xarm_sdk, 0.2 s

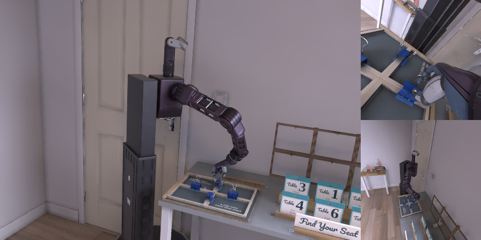R 237 -314 69, -8 -5 -100, -56 83 0, 3, tips 18 30 100, 20 53 100, 5 38 53, -8 36 47, -18 35 43. Base. Camera -768 -1685 838, 46 85 -26, 88 -46 6
arm.set_servo_cartesian([237.3, -314.5, 68.6, 179.7, -5.1, -146.1])
arm.set_gripper_position(30)
arm.move_thumb(17.7, 29.7, 100.1)
arm.move_index(19.6, 52.6, 99.5)
arm.move_middle(5.5, 37.7, 52.6)
arm.move_ring(-8.2, 36.2, 47.2)
arm.move_little(-18.4, 34.7, 43.2)
base.move(0.0, 0.0, 0.0)

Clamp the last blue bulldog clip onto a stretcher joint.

arm.set_servo_cartesian([237.0, -314.7, 67.6, 179.7, -5.0, -146.3])
arm.set_gripper_position(369)
arm.move_thumb(18.7, 3.7, 103.1)
arm.move_index(16.9, 66.6, 102.6)
arm.move_middle(5.5, 37.9, 53.4)
arm.move_ring(-8.3, 36.3, 46.9)
arm.move_little(-17.8, 33.9, 43.7)
